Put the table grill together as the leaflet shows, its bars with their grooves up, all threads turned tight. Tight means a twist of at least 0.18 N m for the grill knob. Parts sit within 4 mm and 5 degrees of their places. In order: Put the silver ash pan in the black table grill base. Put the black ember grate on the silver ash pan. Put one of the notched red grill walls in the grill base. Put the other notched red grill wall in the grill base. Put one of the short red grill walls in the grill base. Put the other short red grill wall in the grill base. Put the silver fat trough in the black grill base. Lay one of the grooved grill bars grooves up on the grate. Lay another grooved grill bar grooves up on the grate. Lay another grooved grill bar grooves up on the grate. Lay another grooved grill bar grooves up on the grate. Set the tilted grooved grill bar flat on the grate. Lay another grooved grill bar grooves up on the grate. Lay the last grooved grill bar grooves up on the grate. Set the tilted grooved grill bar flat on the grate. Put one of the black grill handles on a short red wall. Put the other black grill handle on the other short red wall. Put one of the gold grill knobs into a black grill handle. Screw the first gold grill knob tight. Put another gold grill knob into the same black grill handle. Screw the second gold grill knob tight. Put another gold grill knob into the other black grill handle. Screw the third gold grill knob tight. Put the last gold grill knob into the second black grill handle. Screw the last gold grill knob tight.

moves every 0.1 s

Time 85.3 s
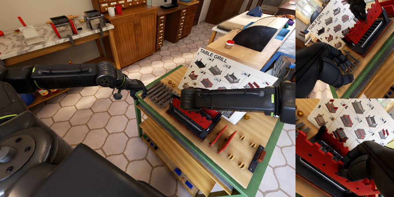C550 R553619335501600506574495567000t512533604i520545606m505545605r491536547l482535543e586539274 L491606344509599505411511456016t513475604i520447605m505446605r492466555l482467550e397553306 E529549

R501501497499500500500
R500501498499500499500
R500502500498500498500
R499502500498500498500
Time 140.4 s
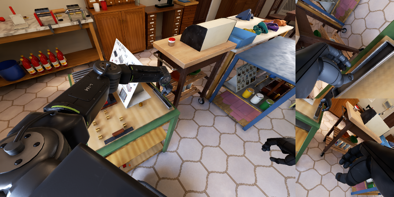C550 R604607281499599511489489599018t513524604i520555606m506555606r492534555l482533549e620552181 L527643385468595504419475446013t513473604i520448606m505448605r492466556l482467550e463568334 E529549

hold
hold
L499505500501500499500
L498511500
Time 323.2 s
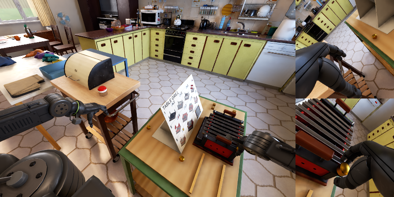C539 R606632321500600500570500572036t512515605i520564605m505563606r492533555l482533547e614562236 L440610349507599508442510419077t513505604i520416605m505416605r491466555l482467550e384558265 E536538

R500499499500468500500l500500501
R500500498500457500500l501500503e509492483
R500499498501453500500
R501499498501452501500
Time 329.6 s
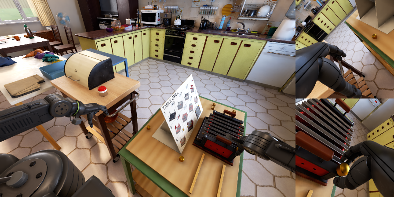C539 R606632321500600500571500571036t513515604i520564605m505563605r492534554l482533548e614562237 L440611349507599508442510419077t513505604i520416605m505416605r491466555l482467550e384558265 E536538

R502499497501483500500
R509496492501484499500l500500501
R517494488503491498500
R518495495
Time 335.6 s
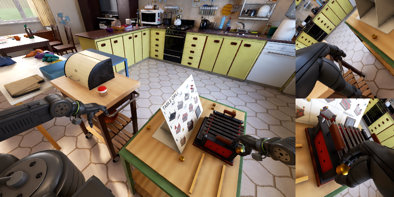C539 R606632321500600500492500600021t512520605i520553606m506555605r492534555l482533550e617556231 L440610349507599508442510419077t513505604i520416605m505416605r491466555l482467550e384558265 E536538

Rt501513497i499495498m499492498r500500499
Rt502520494i499492497m499489496r500500497l500500498
Rt502522493i498490496m499488495l501500498
Rt502522492i498490496m500487494
Ri498490496r500500498l501501498
Rt503525491i498488496m499485494r500500498l500500498
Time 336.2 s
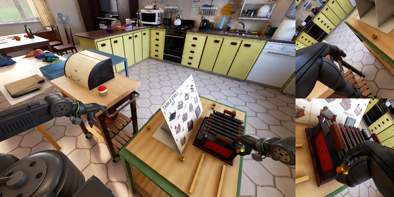C539 R606632321500600500492500600017t512523604i519552605m506554605r492534552l483534547e617556231 L440610349507599508442510419077t513505604i520416605m505416605r491466555l482467550e384558265 E536538

R501499498500503500500t502522493i499490497m499487495r500500498l500500498
R501499498500510500500r500500498l500500498
R501500498500517500500t503525491i499489496m499485493r500500498e498493505
R501500498500521500500t503522492i498490496m498486493r500500498l500500498
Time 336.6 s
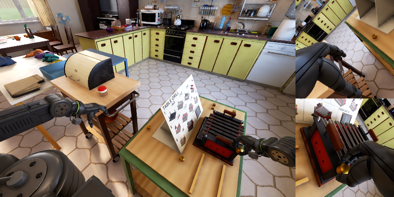C539 R606632321500600500505500600017t511523604i521551605m506554606r492534549l482534545e617555231 L440610349507599508442510419077t513505604i520416605m505416605r491466555l482467550e384558265 E536538

R501499498500524500500t504523491m498485493r500501498l500501498
R501499499500525500500t505526490i497489496m500483492
R501499499501525500500t507529488i497487495m500482491
R501499499501525500500t509530487i497486494r500501499
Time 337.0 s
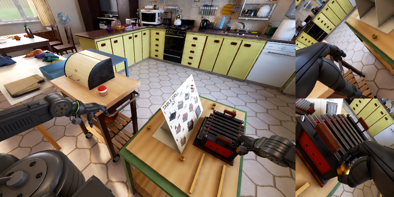C539 R606632321500600500533500594016t507524604i521551605m504554606r492535548l482535543e617556232 L441610349507599508442510419077t513505604i520416605m505416605r491466555l482467550e384558265 E536538

R501499498500525500500t511530487
R502499498500525500500
R501499498500525500500e494502512
R501499498500525500500t515530487i496486494r499501500
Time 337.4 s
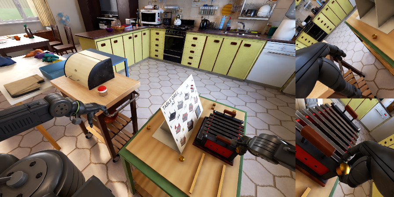C539 R606632321500600501560500580013t505525603i521551605m501550604r492535547l482535543e615558235 L440610349506599508442510419077t513505604i520416605m505416605r491466555l482467550e384558265 E536538

R499499499500521500500
Ri496483493m503487493
hold
Rt518529487
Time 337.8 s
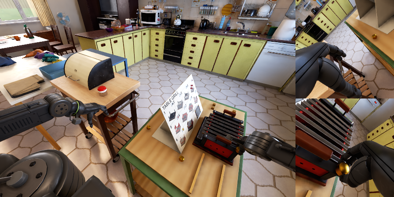C539 R606632321500600501571499571012t505526603i522551605m505550604r491536547l482535543e613559238 L440610349506599508442510419077t513505604i520416605m505416605r491466555l482467550e384558265 E536538

hold
Rt518529487i495482492m499486493
Rt510515496i497491497m499493497
Rt499500500i499500500m501500500
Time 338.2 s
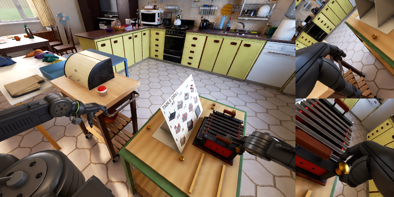C539 R606632321500600501571499570013t505525603i524551605m504551604r491536547l482535543e613559238 L440610349506599508442510419077t513505604i520416605m505416605r491466555l482467550e384558265 E536538

Rt499499500i499501500m501501500
Rt500499500i499502500m501501500
Rt501498500i500502500m500501500
Rt502498500i500503500m500502500
Rt505492501i499509500m500509500r500498502l500500502
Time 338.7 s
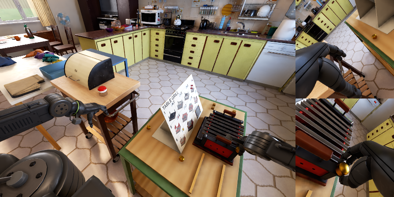C539 R606632321500600501571499570019t504522603i523554605m505554605r491536547l482535543e613559238 L440610349506599508442510419077t513505604i520416605m505416605r491466555l482467550e384558265 E536538

Rt508490501i498510500m501512500r500499503l500499503
Rt507492501i498507500m501512499r500498506l500498505
Rt504497500i498503500m500504500
Rr500500503l500500502
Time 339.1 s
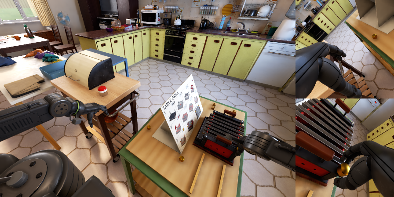C539 R606632321500600501571500570038t512514604i521563605m505566605r491534553l482533547e614559238 L440610349507599508442510419077t513505604i520416605m505416605r491466555l482467550e384558265 E536538

Rt501501500m500498500r500500502l501500501
R500499498500491500500m500498500l501500501
R500499498500476500500r500500502l501500502
R500499498500462500500e509492483
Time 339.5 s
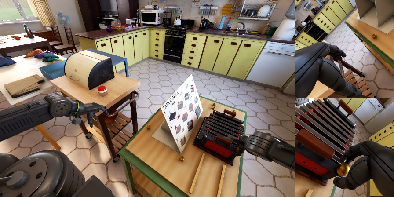C539 R606632321500600500563500578036t513515604i520564605m505564605r491534555l482533549e615558236 L440610349507599508442510419077t513505604i520416605m505416605r491466555l482467550e384558265 E536538

R500500498500455500500l500500501
R500499499500453501500
R501499499500454501500
R501498500502461501500
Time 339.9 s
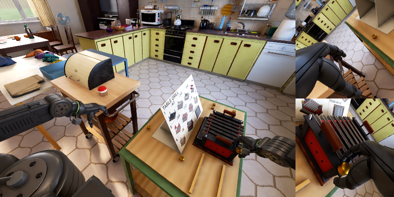C539 R605633320500600498513502599036t513515604i520564605m505563605r491534555l482533550e616555232 L440610349507599508442510419077t513505604i520416605m505416605r491466555l482467550e384558265 E536538

R502497500502476500500
R501498500
hold
hold
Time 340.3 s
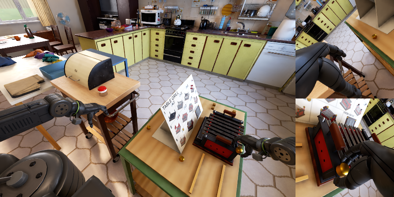C539 R606632321500600500492500600036t513515604i520564605m505563605r491534555l482533550e617555232 L440610349507599508442510419077t513505604i520416605m505416605r491466555l482467550e384558265 E536538

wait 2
Rt500501500i500499500m500499500
Rt500505500i500495500m500496500
Rm500496500
Ri500495500m500496500
